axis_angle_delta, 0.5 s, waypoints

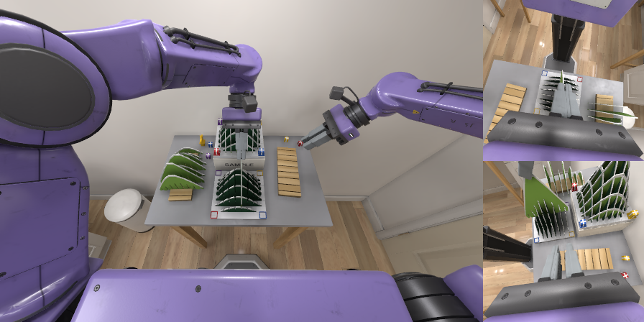R 458 -200 1131, 0 64 -77, 100 0 0, 13. L 399 3 1149, -56 1 -83, 0 100 1, 1. Base. Head 0 54. Camera 123 0 1502, 58 0 -81, 1 -100 0

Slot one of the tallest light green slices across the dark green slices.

right position: 0.0 0.0 0.1
left position: 0.0 -0.1 -5.7; rotation: 0.06 -1.00 0.02 0.3; gripper: 0.0
base: 0.0 0.0 0.0
head: 0.1 -0.1
